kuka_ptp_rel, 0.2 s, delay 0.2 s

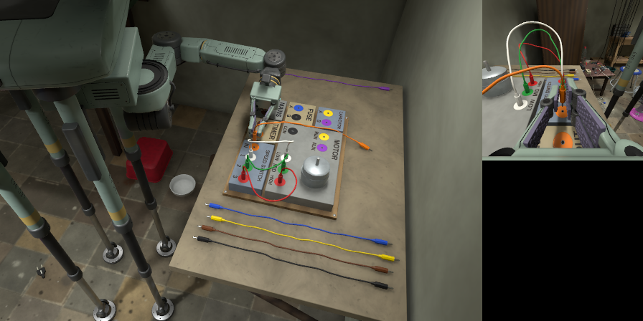R joints -91 82 92 118 21 84 86, 508 0 106, -34 -92 -22, -94 34 0, 11. Torso joints 603. Base. Camera 405 -749 845, 5 65 -76, 100 -8 0

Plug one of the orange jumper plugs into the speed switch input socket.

GRIP(0.0)
